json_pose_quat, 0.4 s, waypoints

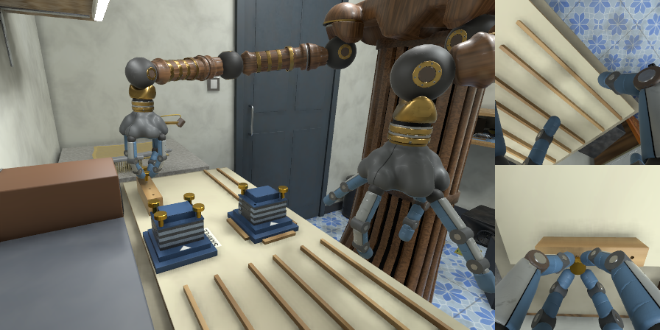R 869 -172 109, 4 -3 -100, 67 74 1, 21, tips 0 -20 181, 20 0 181, -1 21 181, -21 0 181. L 530 409 115, 0 0 -100, -100 -6 0, 88, tips 0 54 179, 146 0 158, 0 -54 179, -146 0 157. Camera 951 688 391, -42 -85 -31, -90 44 2
{"right": {"position": [0.869, -0.172, 0.109], "rotation": [0.022, 0.358, 0.933, -0.005], "gripper": 0.021, "thumb": [0.000, -0.020, 0.181], "index": [0.020, 0.000, 0.181], "middle": [-0.001, 0.021, 0.181], "ring": [-0.021, 0.000, 0.181]}, "left": {"position": [0.530, 0.409, 0.115], "rotation": [0.001, 0.727, -0.686, 0.002], "gripper": 0.088, "thumb": [0.000, 0.054, 0.179], "index": [0.146, 0.000, 0.158], "middle": [0.000, -0.054, 0.179], "ring": [-0.146, 0.000, 0.157]}}

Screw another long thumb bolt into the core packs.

{"right": {"position": [0.870, -0.172, 0.107], "gripper": 0.004, "thumb": [0.000, -0.006, 0.172], "index": [0.000, 0.000, 0.169], "middle": [0.000, 0.002, 0.168], "ring": [-0.003, 0.000, 0.169]}, "left": {"position": [0.531, 0.409, 0.115], "thumb": [0.000, 0.055, 0.179], "index": [0.146, 0.000, 0.157], "ring": [-0.146, 0.000, 0.158]}}
